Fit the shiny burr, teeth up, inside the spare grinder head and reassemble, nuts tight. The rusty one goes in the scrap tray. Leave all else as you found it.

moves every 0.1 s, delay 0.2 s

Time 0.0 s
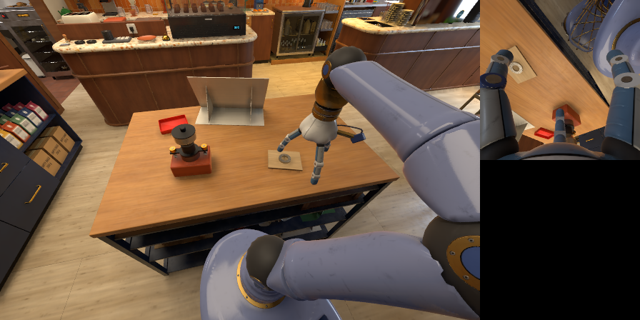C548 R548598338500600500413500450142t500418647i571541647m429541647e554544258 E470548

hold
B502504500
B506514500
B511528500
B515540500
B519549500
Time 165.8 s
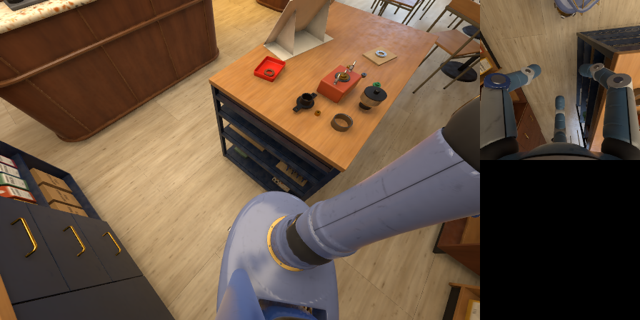C562 R633618285500600500480500598066t500459646i536521646m464521646e557531270 E508562

B485480519
B489486514
B494492508
B497496504
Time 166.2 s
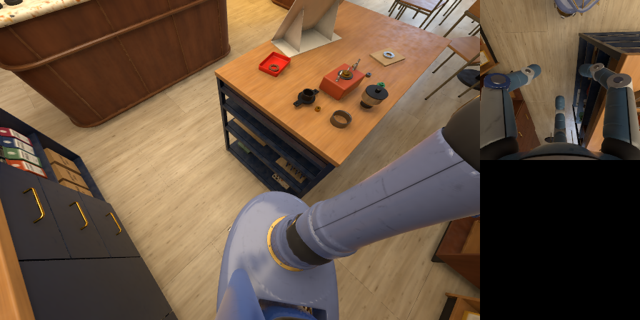C562 R633618285500600500480500598066t500459646i536521646m464521646e557531270 E508562

B497494506
B495489512
B493482519
B490476526
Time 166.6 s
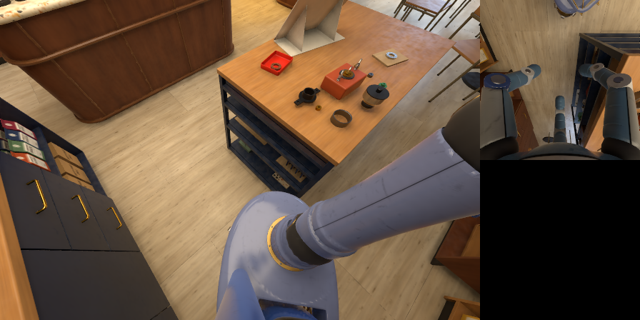C562 R633618285500600500480500598066t500459646i536521646m464521646e558531269 E508562

B488470533
B486465538
B484462542
B483459545
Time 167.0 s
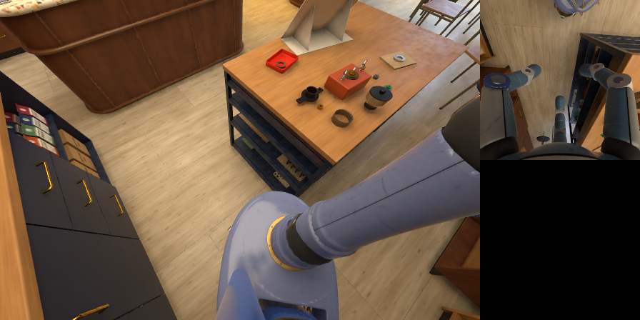C562 R633618285500600500480500598066t500459646i536521646m464521646e559531269 E508562

B483457547
B483457547
B484459545
B484461542
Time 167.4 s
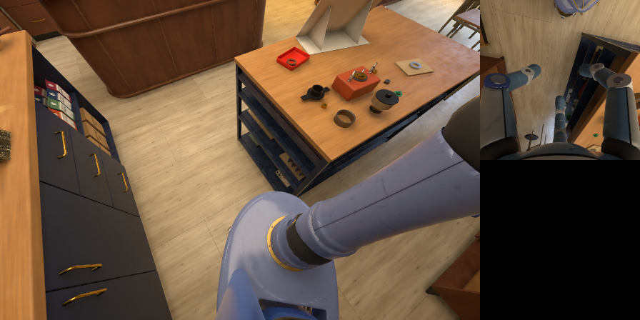C562 R633618285500600500480500598066t500459646i536521646m464521646e559531268 E508562

B485464539
B487469534
B489474528
B492480521
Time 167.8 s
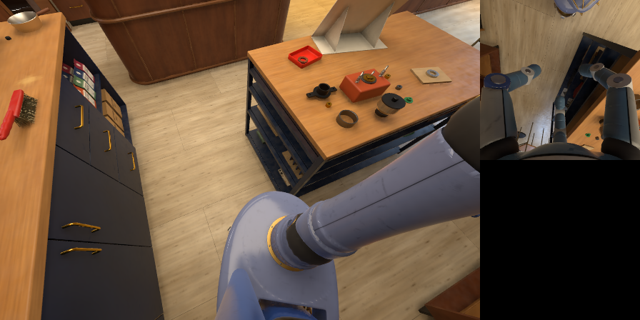C562 R633618285500600500480500598066t500459646i536521646m464521646e558531269 E508562

B494486515
hold
B499496506
B498491512
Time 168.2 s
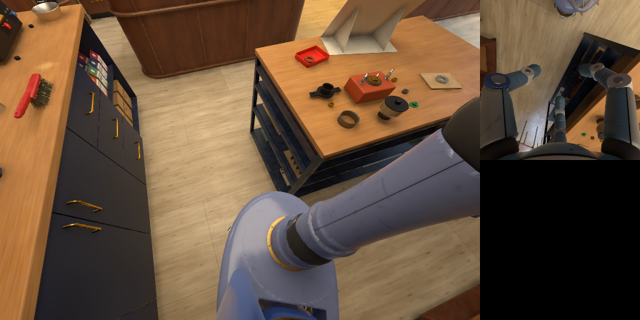C562 R633618285500600500480500598066t500459646i536521646m464521646e557531269 E508562

B496483522
B494477532
B493470542
B492464550
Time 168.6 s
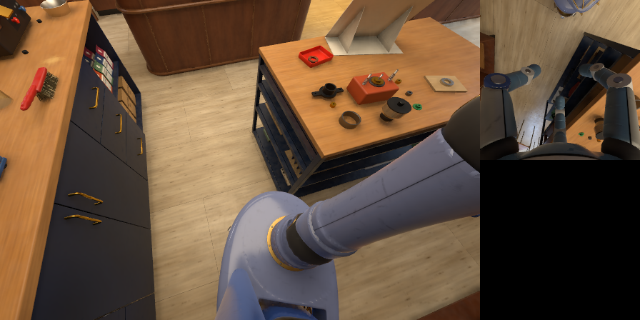C562 R633618285500600500480500598066t500459646i536521646m464521646e558531269 E508562

B491460556
B490457559
B490455562
B490453563
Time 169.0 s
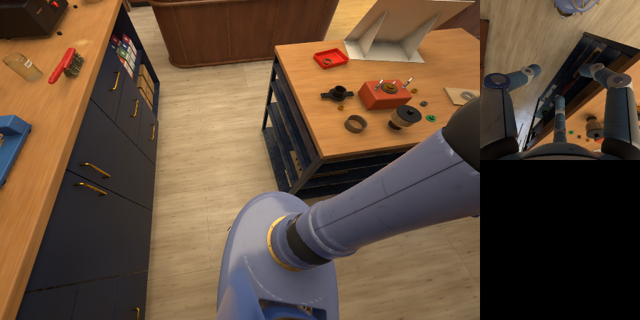C562 R633618285500600500480500598066t500459646i536521646m464521646e557531269 E508562

B491455561
B491456560
B491461554
B492465548
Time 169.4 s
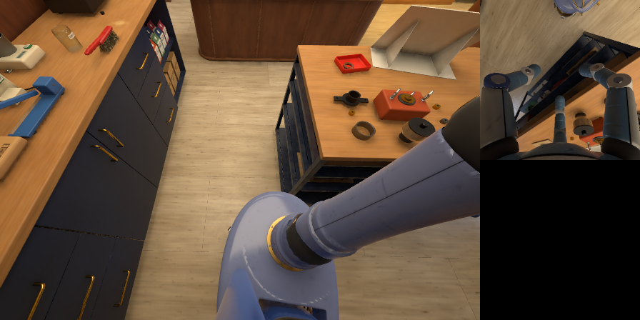C562 R633618285500600500480500598066t500459646i536521646m464521646e558531269 E508562

B493471540
B494478530
B496486519
B498493509
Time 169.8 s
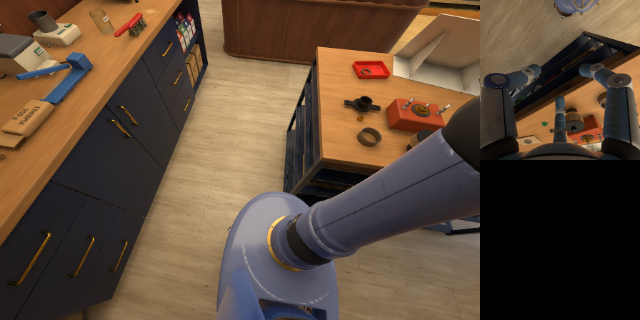C562 R633618285500600500480500598066t500459646i536521646m464521646e557531269 E508562

hold
hold
hold
B500498501
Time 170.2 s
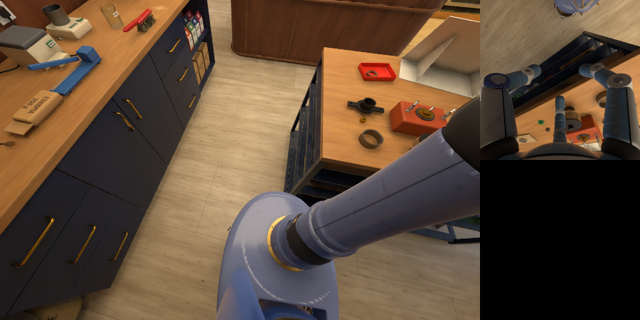C562 R633618285500600500480500598066t500459646i536521646m464521646e557531269 E508562

B500494502
B500488503
B501482504
B501477506
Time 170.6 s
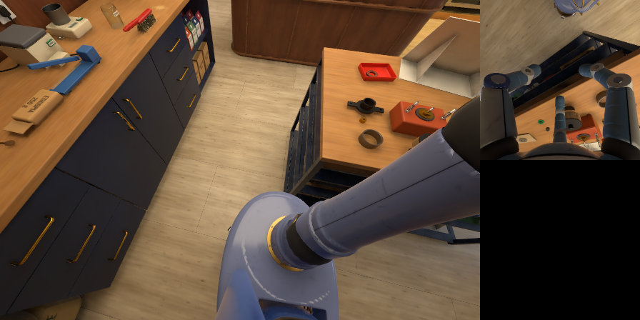C562 R633618285500600500480500598066t500459646i536521646m464521646e557531269 E508562

B501472508
B501468509
B501463510
B501458511
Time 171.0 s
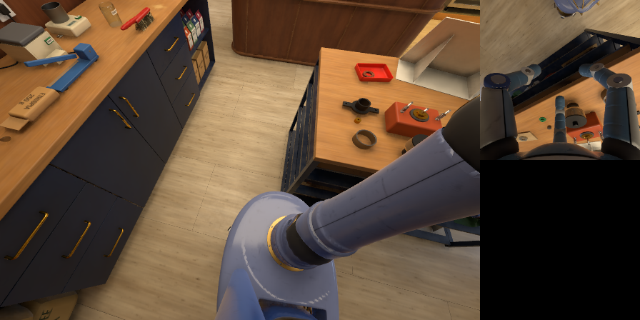C562 R633618285500600500480500598066t500459646i536521646m464521646e557531269 E508562

B501454512
B502451513
B502448514
B502446515
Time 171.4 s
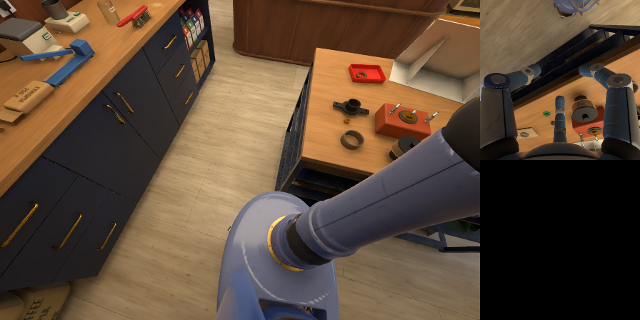C562 R633618285500600500480500598066t500459646i536521646m464521646e560531269 E508562

B502445515
B502443515
B502442515
B502443515
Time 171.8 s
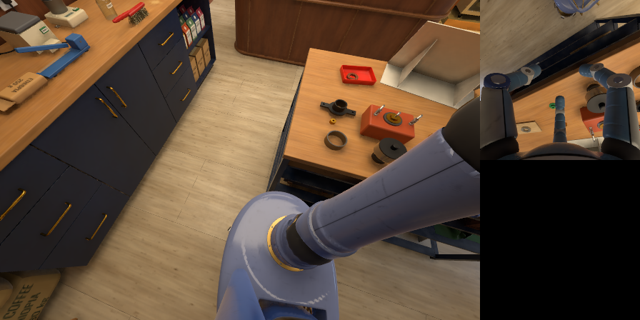C562 R633618285500600500480500598066t500459646i536521646m464521646e560531269 E508562

B502443516
B502443516
B502444515
B502446514
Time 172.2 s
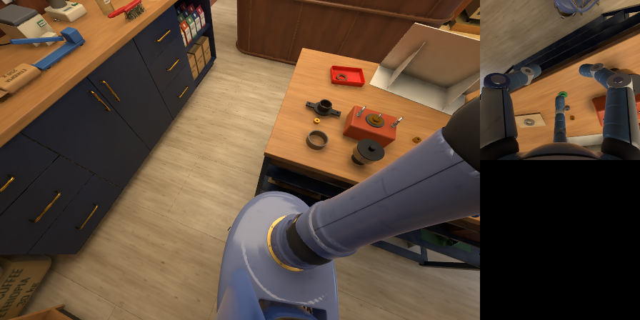C562 R633618285500600500480500598066t500459646i536521646m464521646e557531269 E508562

B502449514
B501453513
B501455512
B501459511
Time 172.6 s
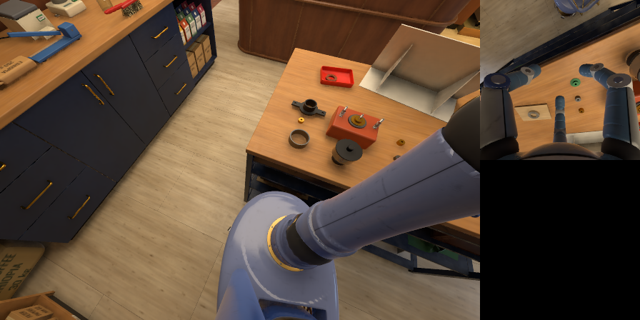C562 R633618285500600500480500598066t500459646i536521646m464521646e557531269 E508562

B501463510
B501468508
B501473507
B501478506
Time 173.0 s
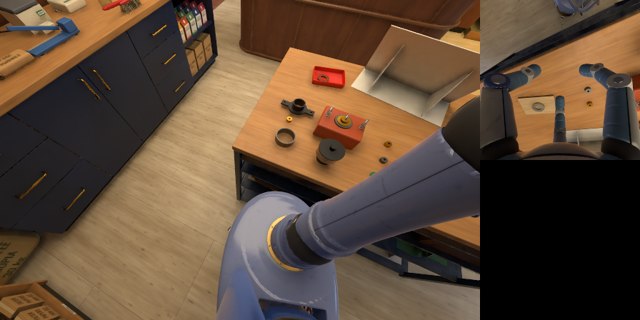C562 R633618285500600500480500598066t500459646i536521646m464521646e558531269 E508562

B501483505
B500489503
hold
hold
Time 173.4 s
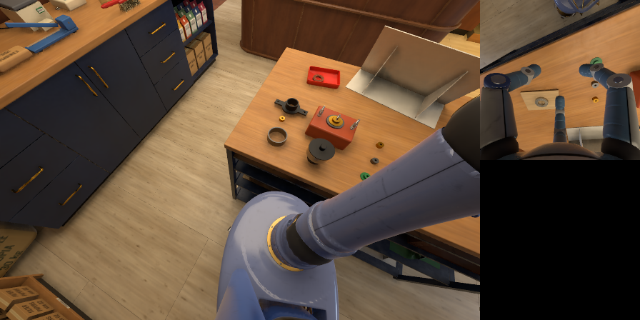C562 R633618285500600500480500598066t500459646i536521646m464521646e557531269 E508562

hold
hold
hold
hold
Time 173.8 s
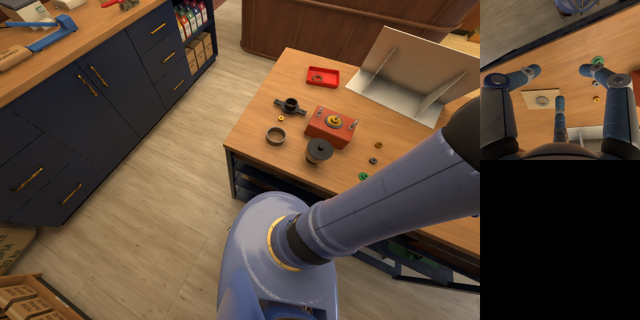C562 R633618285500600500480500598066t500459646i536521646m464521646e557531269 E508562

R508504503
R517509507500499500500
R529516512
R539521515500498499500
